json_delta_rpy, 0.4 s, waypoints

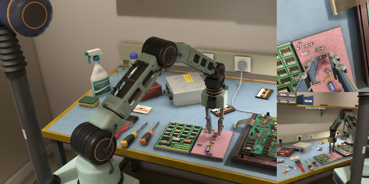R 637 -66 875, 0 0 -100, 23 -97 0, 30. Base. Camera -585 -769 1815, 65 60 -46, 63 -77 -10

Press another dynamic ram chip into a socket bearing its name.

{"arm": {"position": {"x": 0.2, "y": 0.2, "z": -4.1}, "rotation": {"roll": -0.1, "pitch": -0.2, "yaw": 0.0}}, "base": {"forward": -1.1, "left": 0.5, "turn_left": 0.0}}
